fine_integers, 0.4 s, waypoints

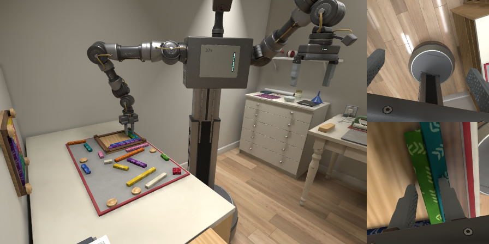R 3 -522 47, 0 0 -100, -52 85 -1, 30. L 589 183 469, 0 0 -100, 0 -100 0, 110. Base. Camera 1197 -325 562, -93 12 -35, 12 99 3
305,-52173,4740,-8492,30221,-72,2954,58858,18310,46889,-31414,5,6,11000,0,0,0

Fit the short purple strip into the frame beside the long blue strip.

2486,-51756,7465,-8832,30151,-28,2954,58862,18278,46893,-31416,10,1,11000,-1,0,2
